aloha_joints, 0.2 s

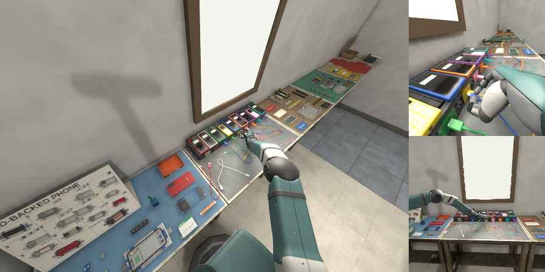R joints -44 75 59 -11 59, 615 587 52, -1 71 -70, 100 1 0, 2, tips 19 33 108, 18 54 110, 6 45 62. Torso joints 698. Base. Head 52 50. Camera -13 234 825, 40 51 -77, 79 -62 0
[-0.767, 1.317, 1.036, -0.189, 1.034, 0.02, 0.019, 0.033, 0.108, 0.018, 0.054, 0.110, 0.006, 0.045, 0.062, 0.698, 0.000, 0.000, 0.000, 0.908, 0.873]

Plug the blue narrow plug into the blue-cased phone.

[-0.752, 1.298, 1.140, -0.306, 1.064, 0.01, 0.019, 0.045, 0.100, 0.022, 0.040, 0.100, 0.006, 0.045, 0.062, 0.698, 0.000, 0.000, 0.000, 0.908, 0.873]
